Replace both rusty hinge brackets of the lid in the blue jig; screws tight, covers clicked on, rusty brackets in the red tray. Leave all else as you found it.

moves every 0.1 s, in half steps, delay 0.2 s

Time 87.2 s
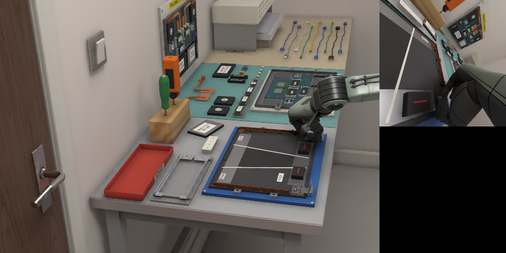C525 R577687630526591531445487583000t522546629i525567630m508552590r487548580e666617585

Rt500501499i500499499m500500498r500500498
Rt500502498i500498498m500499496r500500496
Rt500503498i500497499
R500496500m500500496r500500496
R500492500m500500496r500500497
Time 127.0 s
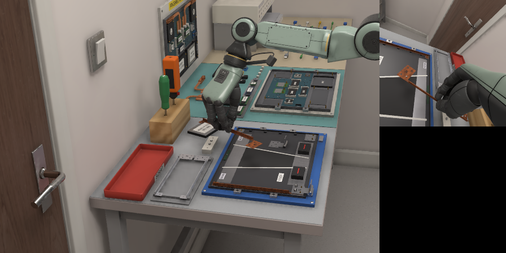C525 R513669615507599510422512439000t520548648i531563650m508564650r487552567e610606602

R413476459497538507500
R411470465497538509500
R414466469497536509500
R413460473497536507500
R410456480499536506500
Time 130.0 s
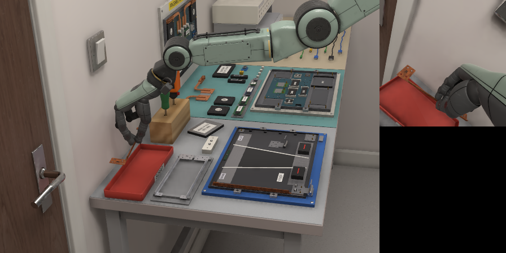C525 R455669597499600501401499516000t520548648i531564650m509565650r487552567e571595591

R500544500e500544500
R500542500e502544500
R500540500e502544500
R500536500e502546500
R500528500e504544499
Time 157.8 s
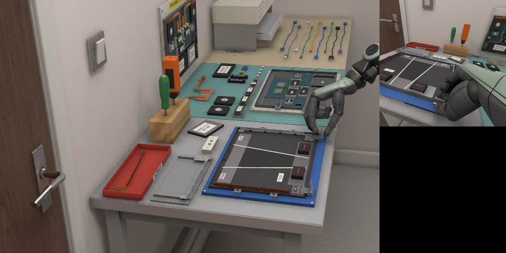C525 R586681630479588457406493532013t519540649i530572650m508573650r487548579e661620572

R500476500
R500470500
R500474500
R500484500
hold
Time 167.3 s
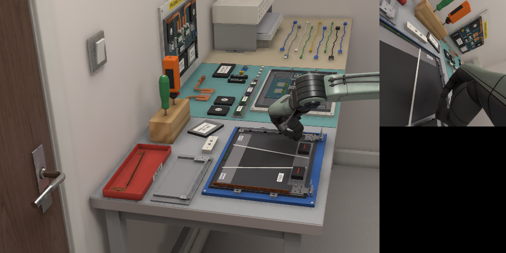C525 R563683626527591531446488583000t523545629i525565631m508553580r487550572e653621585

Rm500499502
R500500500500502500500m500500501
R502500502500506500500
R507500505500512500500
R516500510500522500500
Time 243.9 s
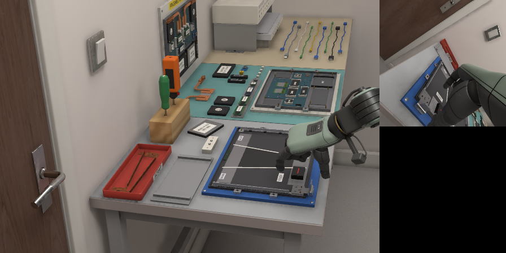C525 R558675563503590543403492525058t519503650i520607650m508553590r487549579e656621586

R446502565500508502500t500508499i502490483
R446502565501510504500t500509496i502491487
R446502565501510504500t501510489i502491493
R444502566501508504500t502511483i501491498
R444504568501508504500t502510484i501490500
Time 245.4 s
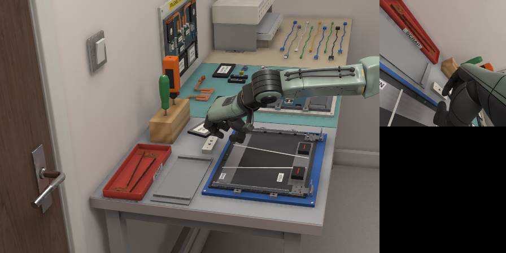C525 R514678617510591540414488549007t522536628i524572630m508553589r487549579e620615585

R466502540500504502500t500504500
R478510526500502502500t500500499i500499499m500500499
R488518514500502502500t500502499i500497499m500500497r500500498
R495524505t500499500i499500500m500500499r500500501
R498524500t500502500i500499500r500499500
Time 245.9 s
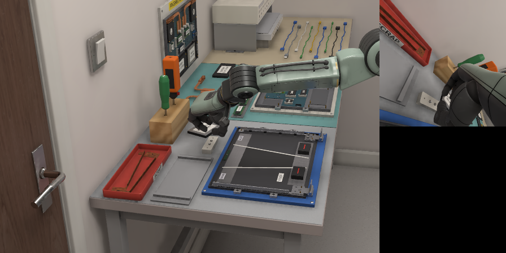C525 R505680628512591539416488553005t522538628i524572630m508552589r487549579e610610588

R500522500t500501501i500502501m500500502r500500501
R500518500
hold
hold
hold
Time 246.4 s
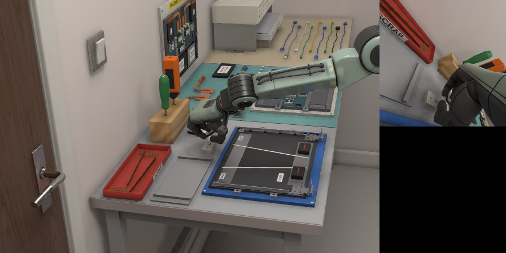C525 R505686628511591539416487554004t523540629i524572631m508552590r487549579e608609588

hold
R502506500
R502514500
R502514498
R500510498
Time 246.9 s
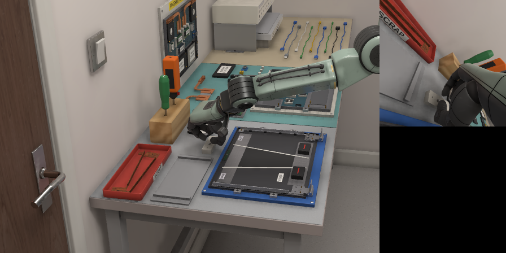C525 R505687628511591539417487554004t523540629i524573631m508552590r487549579e608609588

R500506500
hold
hold
Rt500501500i500498500
Rt500505500i500495500
Ri500495500
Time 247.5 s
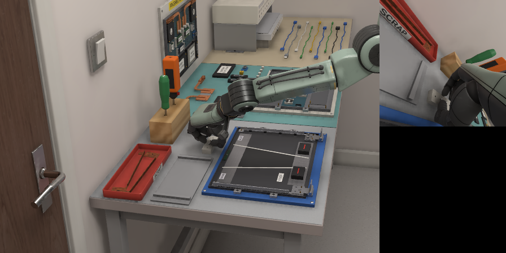C525 R505688628511591539416487553003t522540628i524572631m508552590r487549579e607609588

Ri501495500
Rt501503501i501495500
Ri501494499
Rt500504500i500495499
Rt500500499i500498499
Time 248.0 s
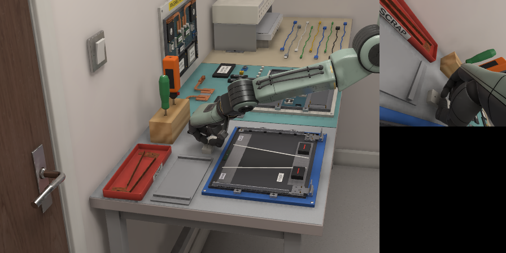C525 R505688628511591539417487554000t522546629i525567632m508552590r487549579e607609588

R502504498t500502498i500497498m500500498r500500498
Ri501497498m500499496r500500496
Rt501503498
Rm500500496r500500496
Rm500500496r500500497
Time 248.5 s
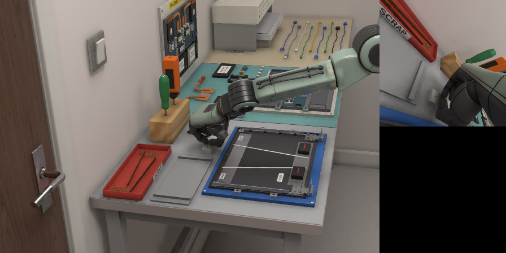C525 R505688628511591539417487554000t522546629i525565631m508552586r487549576e607609588

R500500498m500500496r500501497
R500496498
R500492500m500501498r500501498
R500490500t500502499
Rm500501500r500501500
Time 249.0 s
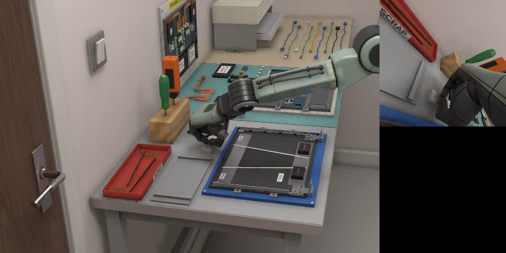C525 R505687628511591539416487554000t522546628i525565631m508552582r487550572e608609588

Rr500500501
hold
hold
R501490496
R506484489502502500500
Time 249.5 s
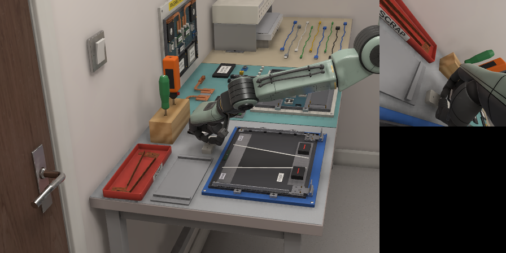C525 R505687628511591539416487554000t522546628i525565631m508553581r487550572e608609588

R518488473502506500500
R527496455500510500500
R536500436500512500500
R542498422500516500500t501503499i500497498
R549498415500518498500t501504499i500496498m500500499r500500499
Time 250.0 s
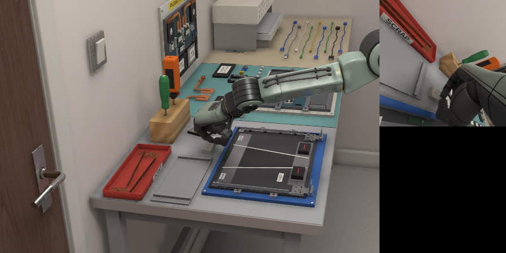C525 R511684618513591539420487559000t522546628i525565631m508553581r487550572e613612584

R551498413500518498500t501504498m500500497r500501498
R553500413500518498500t501505498i501495498r500501497
R551498411500518498500i501495497m500500497r500501497
R551498411500518498500m500501497r500501497
R551498411500518498500
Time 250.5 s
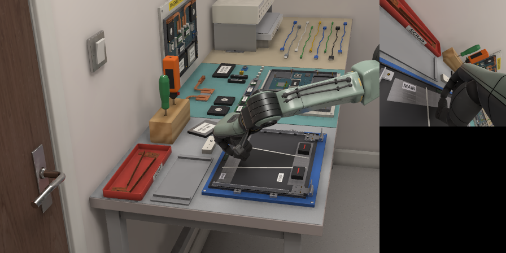C525 R525684595519591536431486571000t522546629i525565631m508553578r487551570e619614576

R549498413500518498500
R546498420500516498500
R540500433498514498500
R530500447498512498500
R520498462
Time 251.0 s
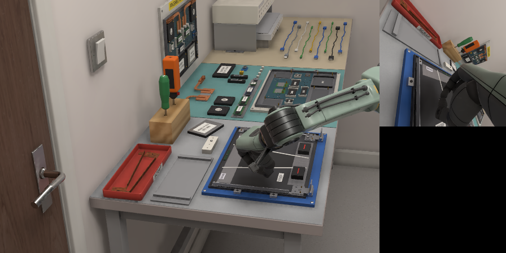C525 R538683572524591533442486581000t523546629i525565630m508554576r487552568e620613568

R510498476500504498500
R504500489i501496498
Rt500503498i500498499m500500501r500500501
Rm500499503r500499502
Rm500499504r500499503
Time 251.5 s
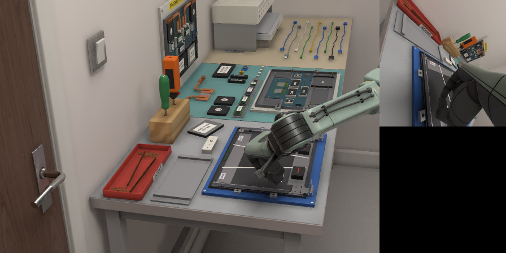C525 R541683567526591532445486583000t523546629i525565631m508554576r487552568e620613565

R502500500498502500500r500499503
R510500498496504503500m500500502r500499503
R522500497495506507500
R537498492492512515500
R549496490487516520500
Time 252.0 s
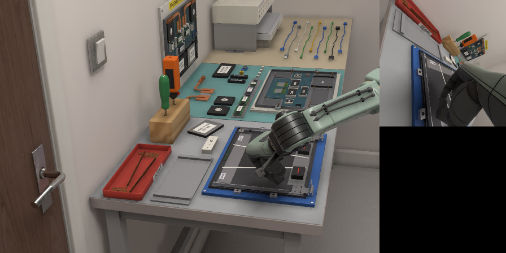C525 R543683566525593529448487585000t522546629i525565631m508553580r487550572e622614567

R557498489485518523500m500500501
R555498489485520523500
R543502491489516518500t501504498i501496498m500500499r500500499
R530506495492510511500m500500498r500501498
R516510497495506505500m500501497r500501497
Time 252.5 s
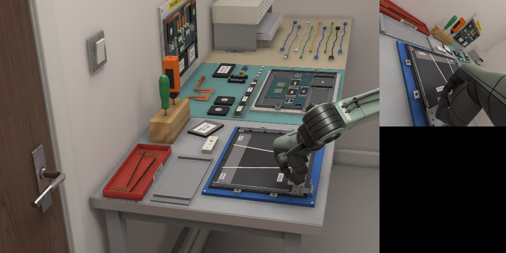C525 R556683563508599515465489593000t522546629i525565631m508553581r487550572e638619574

R506512499t500502499i500498499m500500499r500500499
Rm500500501
Rm500499502r500499502
R500500500m500500502
hold
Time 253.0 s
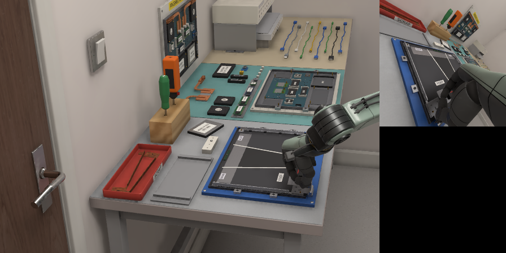C525 R558685562506599512467491594000t522546629i525565631m508553580r487550571e640619575

hold
R500504500
R500506498
hold
R500502500
hold
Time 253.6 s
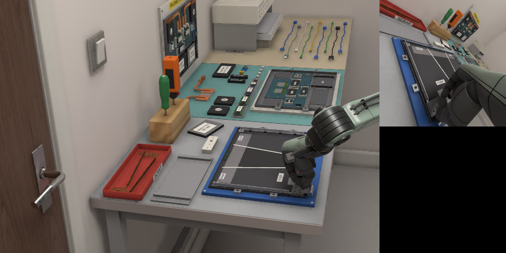C525 R558686562507599512467491594000t522546629i525565631m508553581r487550572e640619575

hold
R500502500
R500504500
R500504500
R500504500
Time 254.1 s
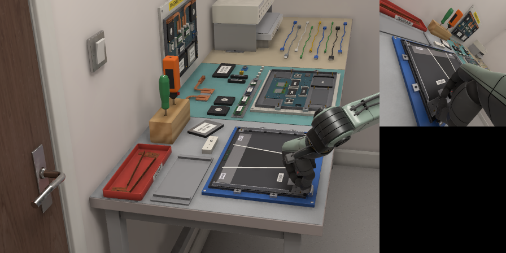C525 R558686562507599512467491594000t522546629i525565631m508553581r487550572e640619575

hold
hold
hold
R500502500
R500504500m500500501r500500501
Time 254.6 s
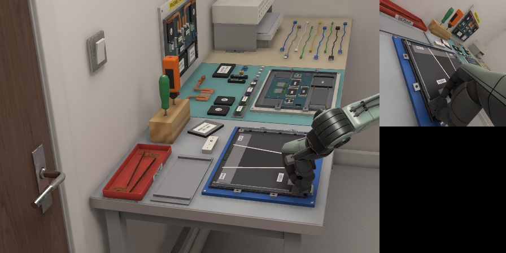C525 R558687562507599512467491594000t522546629i525565631m508553581r487550572e640619575

Rt500501500i500499500r500500501
Rt500499500i500501500m500500499r500500499
Rm500500499r500500499
Rt500498500i500502500
Rt500496500i499505500m500500503r500499503
Rt500495500i499506500m500499506r500499506
Rm500500503r500499506
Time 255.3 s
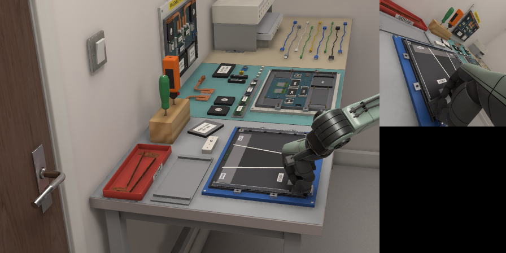C525 R558687562507599512467491594000t522544629i525568631m508553581r487549572e639619575

Rm500500503r500500505
Rm500500503
hold
Rm499500503
hold
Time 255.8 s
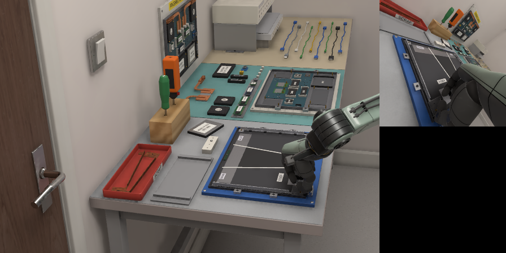C525 R558687562507599512467491594003t522540629i524572631m508552588r487549579e639619575

hold
R500492500m500500501
R499482504
R487482518502494498500
R473488537504490497500
R458494555505486495500
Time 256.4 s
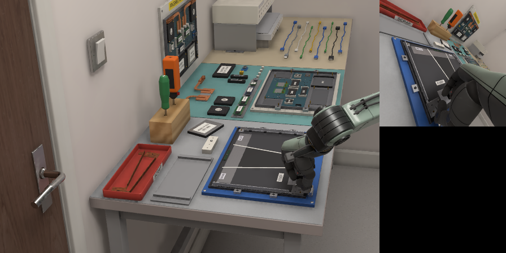C525 R557685564507599513466490593003t522540629i524573631m508552589r487549579e640619575

R450498567507484495500
R443500576507482495500
R442500580507478493500
R440500580507478495500
R440500580509480494500
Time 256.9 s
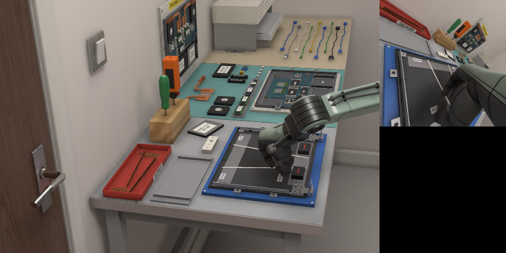C525 R544684582511598519450489586003t522540629i524573631m508552589r487549579e636619578

R440500580509480494500
R440498580507478495500
R440498580507478495500
R440500582507478495500
R440500580508478497500
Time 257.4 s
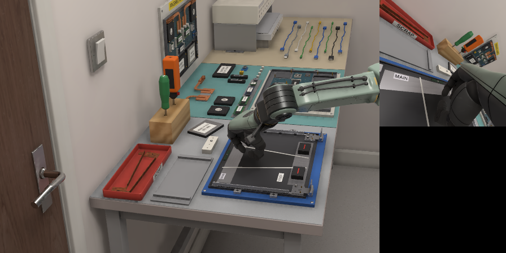C525 R527684605513595528434487574003t522540629i524573631m508552589r487549579e627617581

R440500578508480497500
R443500576509480494500
R446498571507480495500
R455500560506484497500
R465502546504488499500
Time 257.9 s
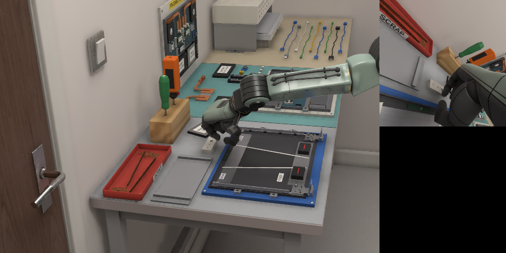C525 R512684626513592537420488559003t522540629i524573631m508552589r487549579e615613587

R480508527504492499500
R491512509
R498508502
hold
R500500500
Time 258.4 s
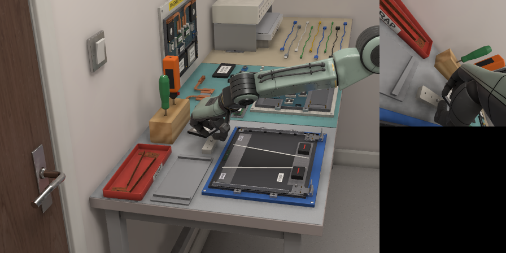C525 R507686634512591540417487554003t522540629i524573631m508552589r487549579e610610590

hold
hold
R500506498
R498512498
R498512498
R500510500
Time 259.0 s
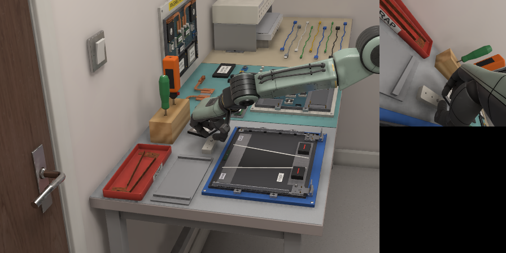C525 R507687633511591540417487554003t522540629i524573631m508552589r487549579e609610590

R500506500
hold
hold
Rt500501500i500498499
Rt501504500i501494499
